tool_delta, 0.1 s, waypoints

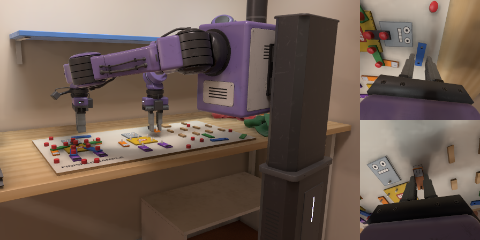R -94 279 1242, 0 100 0, 92 0 39, 21. L -376 275 1198, 0 100 0, -41 0 91, 30. Base. Camera 321, 0 19 98, 100 -1 0

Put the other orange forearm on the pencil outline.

R500500501500500500479 L500501501500500499500 B501500500
